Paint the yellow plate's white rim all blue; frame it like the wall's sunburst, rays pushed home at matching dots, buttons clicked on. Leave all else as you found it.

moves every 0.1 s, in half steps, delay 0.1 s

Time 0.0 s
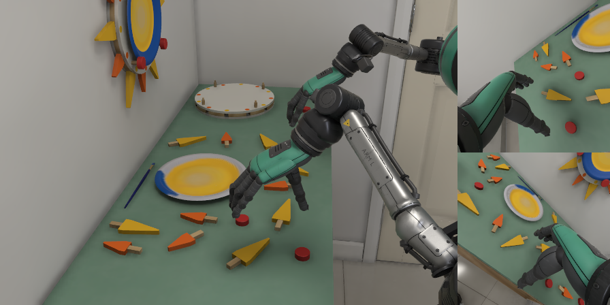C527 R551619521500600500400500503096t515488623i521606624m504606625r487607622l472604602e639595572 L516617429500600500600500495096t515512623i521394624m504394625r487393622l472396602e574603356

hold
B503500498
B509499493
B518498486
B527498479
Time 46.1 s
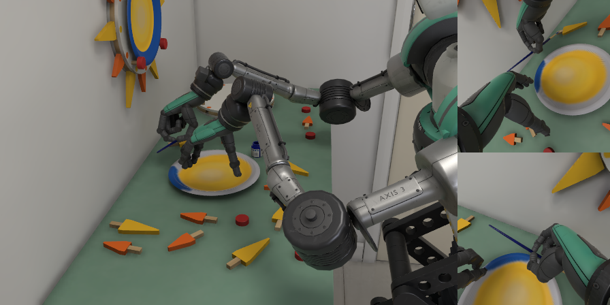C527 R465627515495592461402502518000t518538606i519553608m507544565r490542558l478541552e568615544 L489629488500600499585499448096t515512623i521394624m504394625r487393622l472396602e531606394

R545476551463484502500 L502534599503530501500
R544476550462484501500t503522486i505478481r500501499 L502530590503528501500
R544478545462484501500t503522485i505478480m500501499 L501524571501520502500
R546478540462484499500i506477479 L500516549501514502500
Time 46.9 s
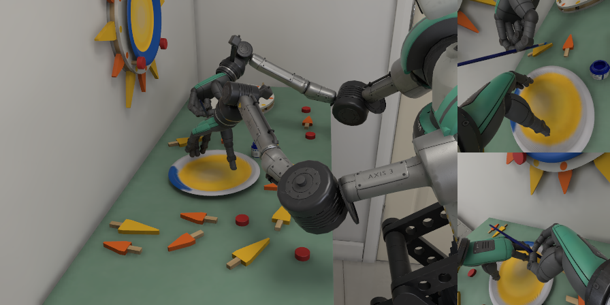C527 R484617531507561421400503494000t518538606i519554608m507545563r490543556l478542551e581620553 L489637512500600500570500428096t515512623i521394624m504394625r487393622l472396602e532605414

R554486518462484494500
R554488514463484493500
R555490507465482493500
R557490503464482491500
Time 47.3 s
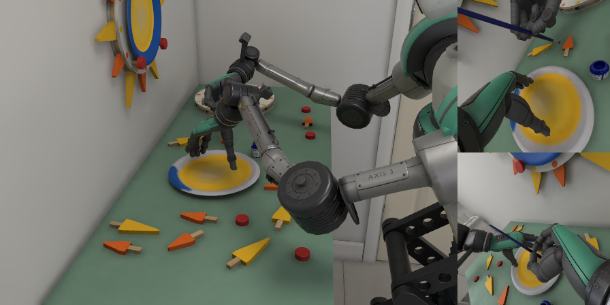C527 R495614534518538409402504483000t518538606i519554608m507545563r490543556l478542551e584622553 L489637512500600500570500428096t515512623i521394624m504394625r487393622l472396602e532605414

R557492499464482491500
R560496495463484489500i506477478m500500499
R558496492465484488500
R557496490468484489500
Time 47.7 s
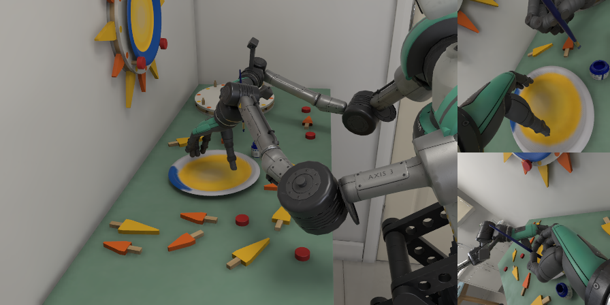C527 R508612533530513406405505470000t518538606i519554608m507545563r490543556l478542551e588626551 L489637512500600500570500428096t515512623i521394624m504394625r487393622l472396602e532605414

R548496488475486490500
R533498490481490494500
R520500495489494496500
R508500498
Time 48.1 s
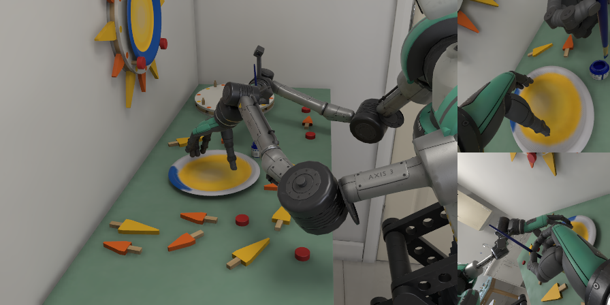C527 R517610532538496408408505462000t518538606i519554608m507545562r490543556l478542551e593631548 L489637512500600500570500428096t515512623i521394624m504394625r487393622l472396602e532605414

hold
Rt503523485i506476477
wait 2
Lt500503499i500496498m500498499
Lt500511495i500486493m500492496r500495498l500498499
Lt500518489i500481488m500485491r500487492l499493495
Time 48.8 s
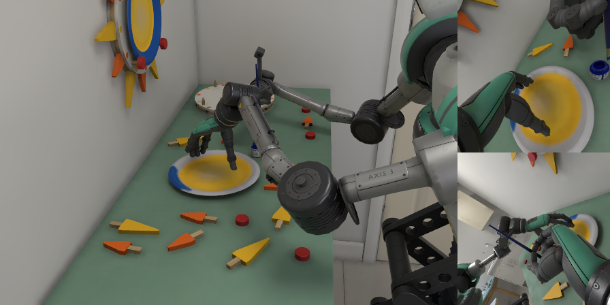C527 R517610531538495408408505461000t518538606i519554608m507545562r490543556l478542551e593631548 L489637512500600500570500428096t515512623i521394624m504393625r487393622l472396602e532605414

Lt500521485i500480486m500484489r500484489l498485488
Li500486487m500484487r500484488l498483485
Lt501508493m500489491
Lt499503497i500496496r500492494
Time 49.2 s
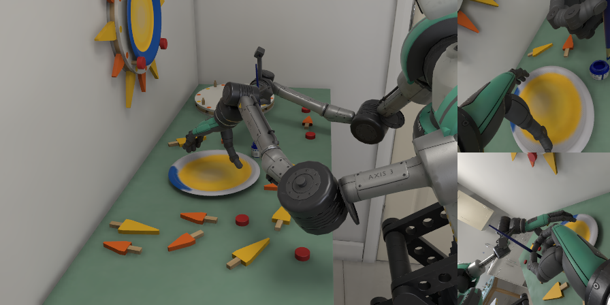C527 R517610531538495408408505461000t518538606i519554608m507545562r490543556l478542551e593631548 L489637512500600500570500428096t515534609i521374611m504376614r487378611l470383592e532605414

Lt500501499r500495496l499496495
L500500500500502500500m500499499
L500502500500508500500t500500499
L499506498500518500500l500499499
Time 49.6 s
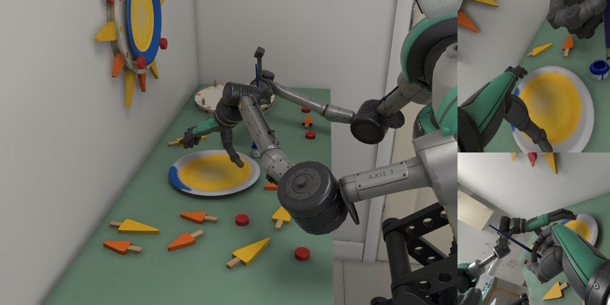C527 R517610532538495408408505461000t518538606i519554608m507545562r490543556l478542551e593631548 L489637512500600500569500428096t515536607i521370607m504370609r487369605l469376584e532605414

L499508498500526500500
L499510498500534500500
L498512496500538500500
L498512496500538500500
